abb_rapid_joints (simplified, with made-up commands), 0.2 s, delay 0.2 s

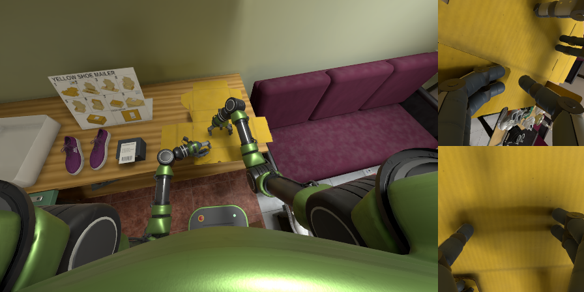R joints -12 21 85 39 -95 106, 592 -48 18, 1 -1 -100, 4 -100 1, 100, tips 0 -58 145, 12 59 146, -12 59 146. L joints -2 -13 110 78 -62 101, 480 32 36, 31 -59 -74, 34 -66 67, 17, tips 0 19 145, 12 -16 146, -12 -14 145. Torso joints 588. Base. Camera 117 -4 776, 46 -4 -89, -8 -100 0
T_ROB_R: MoveAbsJ [-11.6,20.8,84.6,39.0,-95.1,106.0], v10, fine, tool0;
T_ROB_R: g_MoveTo 99.9;
T_ROB_R: Set_thumb [0.0,-57.8,145.3];
T_ROB_R: Set_index [11.5,59.0,146.3];
T_ROB_R: Set_middle [-11.5,59.3,146.1];
T_ROB_L: MoveAbsJ [-2.0,-13.4,109.9,77.6,-62.0,101.1], v10, fine, tool0;
T_ROB_L: g_MoveTo 16.6;
T_ROB_L: Set_thumb [0.0,18.5,145.4];
T_ROB_L: Set_index [11.5,-16.0,145.7];
T_ROB_L: Set_middle [-11.5,-14.4,145.3];
Set_torso [588.1];
Set_base [0.0,0.0,0.0];

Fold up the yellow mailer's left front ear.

T_ROB_R: MoveAbsJ [-11.7,20.4,82.7,38.6,-93.5,105.3], v50, fine, tool0;
T_ROB_R: g_MoveTo 97.8;
T_ROB_R: Set_thumb [0.0,-57.9,146.0];
T_ROB_R: Set_index [11.5,56.9,147.2];
T_ROB_R: Set_middle [-11.5,56.6,147.0];
T_ROB_L: MoveAbsJ [-3.5,-12.0,115.6,68.4,-66.9,106.0], v200, fine, tool0;
T_ROB_L: g_MoveTo 20.9;
T_ROB_L: Set_thumb [0.0,18.7,145.5];
T_ROB_L: Set_index [11.5,-19.1,146.8];
T_ROB_L: Set_middle [-11.5,-20.8,147.7];
Set_torso [586.6];
Set_base [0.0,-0.1,0.0];
